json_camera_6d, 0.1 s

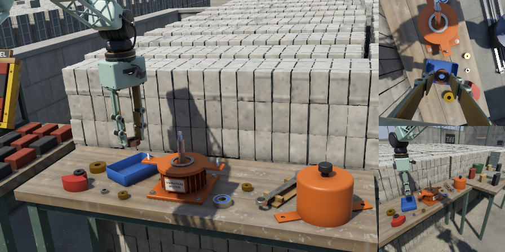R -182 28 1314, 8 94 33, -72 28 -64, 50. Camera 1402, -7 -94 -34
{"arm": {"position": [-0.182, 0.028, 1.314], "rotation": [0.693, 0.186, -0.696, -0.716, 0.283, -0.638], "gripper": 0.050}}

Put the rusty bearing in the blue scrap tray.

{"arm": {"position": [-0.184, 0.060, 1.330], "rotation": [0.685, 0.204, -0.699, -0.725, 0.288, -0.626], "gripper": 0.041}}
